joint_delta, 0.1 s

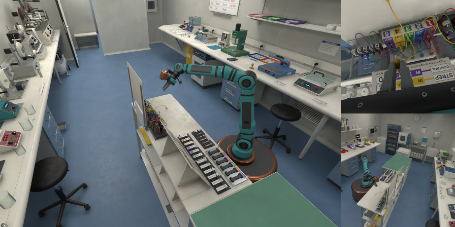R joints 46 6 89 38 60 -62, 674 -466 226, 69 5 -72, -7 100 0, 10. Camera 1104 882 981, -28 -76 -59, -94 35 -1

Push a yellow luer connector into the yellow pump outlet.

R473526541540424461490
